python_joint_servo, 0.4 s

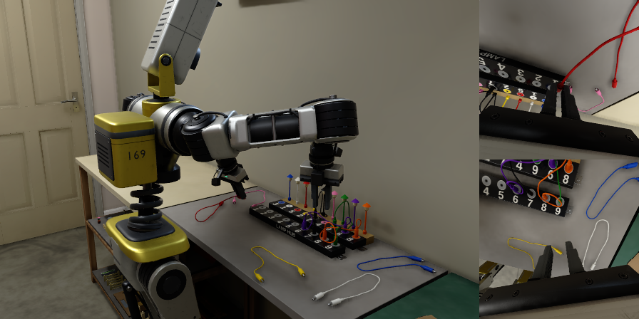R joints 113 58 -124 117 91 -66 28, 409 -237 190, 11 6 -99, 49 -87 0, 25. L joints 78 45 -109 126 40 -77 -79, 398 164 98, 43 7 -90, -15 99 0, 10. Torso joints 473. Base. Camera -415 -1078 643, 53 81 -27, 84 -55 -1
right.servo_j([1.967, 1.005, -2.157, 2.048, 1.584, -1.148, 0.486])
right.gripper.move(0.025)
left.servo_j([1.366, 0.794, -1.898, 2.193, 0.699, -1.341, -1.387])
left.gripper.move(0.010)
torso.move(0.473)
base.move(0.000, 0.000, 0.000)

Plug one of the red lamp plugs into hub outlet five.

right.servo_j([2.004, 1.117, -2.148, 2.169, 1.620, -1.319, 0.368])
left.servo_j([1.340, 0.676, -1.791, 2.090, 0.925, -1.457, -1.207])
left.gripper.move(0.000)
torso.move(0.472)
